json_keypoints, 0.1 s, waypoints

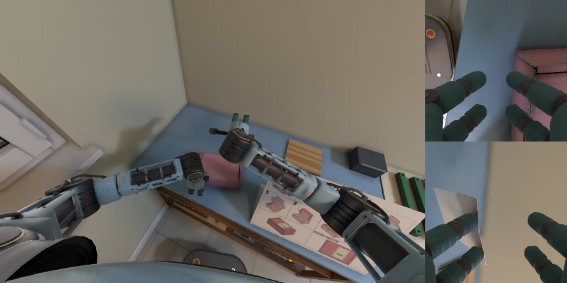R 562 -25 291, 83 -8 -56, 55 -5 83, 45, tips 19 -24 130, 19 37 132, -19 37 132, -19 -20 131. L 399 113 84, 14 0 -99, 99 -3 14, 18, tips 19 17 131, 19 -17 131, -19 -17 131, -19 17 131. Base. Head 9 52. Camera 128 13 745, 61 9 -78, 15 -99 0
{"right": {"points": [462.3, -15.9, 358.1, 543.8, -23.4, 264.5, 579.5, -26.6, 318.2], "thumb": [18.8, -23.8, 130.3], "index": [18.6, 37.0, 131.6], "middle": [-18.6, 36.5, 131.6], "ring": [-18.6, -20.2, 130.6]}, "left": {"points": [381.6, 113.8, 202.4, 417.3, 112.8, 86.3, 380.1, 113.8, 80.9], "thumb": [18.7, 16.8, 131.4], "index": [18.6, -17.0, 131.5], "middle": [-18.6, -17.0, 131.3], "ring": [-18.6, 17.1, 131.5]}, "base": [0.0, 0.0, 0.000], "head": [0.149, 0.900]}

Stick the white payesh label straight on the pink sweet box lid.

{"right": {"points": [462.3, -12.3, 352.6, 543.3, -20.0, 258.8, 579.1, -23.1, 311.8], "thumb": [18.8, -23.9, 130.3], "index": [18.6, 36.7, 131.6], "middle": [-18.6, 36.3, 131.6], "ring": [-18.6, -19.4, 130.1]}, "left": {"points": [440.2, 163.3, 244.2, 474.0, 162.1, 127.6, 436.8, 163.3, 122.8], "thumb": [18.7, 16.3, 130.8], "index": [18.6, -16.4, 132.6], "middle": [-18.6, -17.6, 131.8], "ring": [-18.6, 17.8, 131.7]}, "base": [0.2, 0.7, 0.000]}
